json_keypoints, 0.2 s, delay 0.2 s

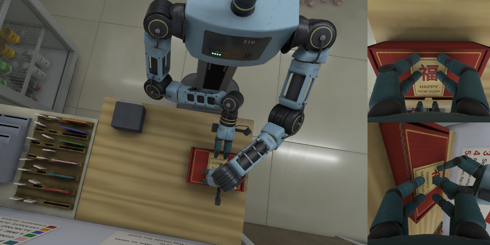R 426 24 955, 77 -3 -64, 64 -3 77, 12, tips 19 -14 131, 19 14 131, -19 14 131, -19 -14 131. L 524 17 935, 2 0 -100, -4 -100 0, 29, tips 19 22 131, 19 -23 131, -19 -23 131, -19 23 131. Base. Camera 531 -107 1919, -21 -3 -98, -12 99 0
{"right": {"points": [333.8, 27.1, 1032.0, 415.8, 24.2, 943.0, 436.4, 23.3, 967.8], "thumb": [18.6, -14.3, 131.3], "index": [18.6, 14.1, 131.1], "middle": [-18.6, 14.4, 131.1], "ring": [-18.6, -14.5, 131.3]}, "left": {"points": [521.4, 17.4, 1055.1, 523.0, -7.0, 935.1, 525.1, 41.8, 935.2], "thumb": [18.7, 22.1, 131.0], "index": [18.6, -23.0, 131.1], "middle": [-18.6, -22.5, 131.2], "ring": [-18.6, 22.5, 131.2]}, "base": [0.0, 0.0, 0.000]}

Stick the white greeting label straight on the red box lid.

{"right": {"points": [342.7, 27.2, 1037.6, 415.8, 24.5, 941.0, 439.0, 23.5, 964.2], "thumb": [18.6, -14.4, 131.3], "index": [18.6, 14.4, 131.1], "middle": [-18.6, 14.2, 131.1], "ring": [-18.6, -14.4, 131.2]}, "left": {"points": [523.7, 19.4, 1044.8, 523.7, -8.9, 924.9, 526.0, 47.2, 924.8], "thumb": [19.6, 25.6, 132.0], "index": [18.6, -26.4, 132.9], "middle": [-18.6, -25.1, 131.9], "ring": [-18.6, 23.7, 131.4]}, "base": [0.0, 0.1, 0.000]}
